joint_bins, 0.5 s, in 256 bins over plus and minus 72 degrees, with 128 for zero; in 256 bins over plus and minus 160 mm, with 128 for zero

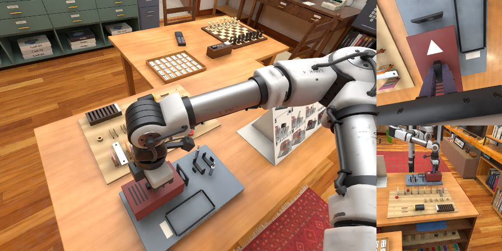R joints 52 101 -96 132 -86 78 -19, 584 85 114, 0 0 -100, -99 -15 0, 13. Torso joints 665. Base. Camera 374 137 578, 56 -36 -75, -45 -89 9

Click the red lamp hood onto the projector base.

127 127 125 128 125 127 129 16 128 128 128 128
